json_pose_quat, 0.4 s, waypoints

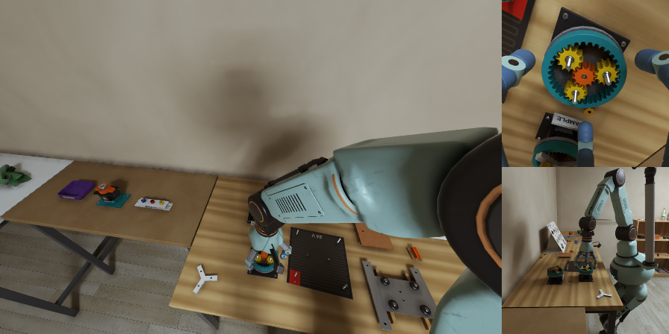R 297 168 92, 0 0 -100, 24 97 0, 100, tips 0 -58 147, 50 29 147, -50 29 147. Base. Camera 59 210 669, 74 0 -68, 0 -100 0
{"arm": {"position": [0.297, 0.168, 0.092], "rotation": [0.002, 0.122, 0.993, -0.001], "gripper": 0.100, "thumb": [0.000, -0.058, 0.147], "index": [0.050, 0.029, 0.147], "middle": [-0.050, 0.029, 0.147]}, "base": [0.000, 0.000, 0.000]}

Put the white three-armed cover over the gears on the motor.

{"arm": {"position": [0.296, 0.168, 0.103], "rotation": [-0.002, 0.129, 0.992, -0.002], "gripper": 0.101, "middle": [-0.051, 0.029, 0.147]}}
